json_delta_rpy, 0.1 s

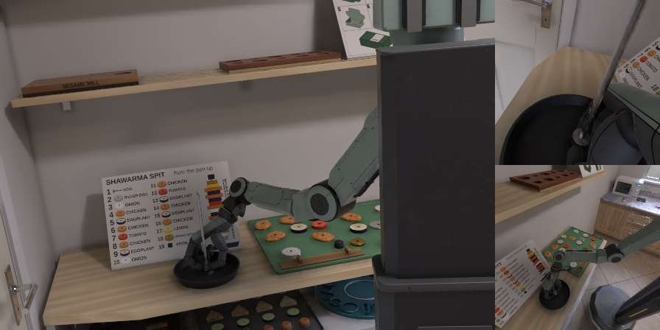R 359 573 894, -36 -1 -93, -4 100 0, 9, tips 23 35 128, 24 75 130, 8 52 85, -13 48 75. Base. Camera -1034 226 1617, 95 13 -28, 11 -99 -9

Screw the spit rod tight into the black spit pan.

{"arm": {"position": {"x": -0.4, "y": 0.5, "z": 0.1}, "rotation": {"roll": -0.1, "pitch": 0.0, "yaw": -6.2}, "grip": 0.00, "thumb": {"thumb_x": 0.0, "thumb_y": 1.3, "thumb_z": -1.0}, "index": {"index_x": -0.8, "index_y": -0.9, "index_z": -1.0}, "ring": {"ring_x": 0.0, "ring_y": -0.4, "ring_z": -1.7}}}
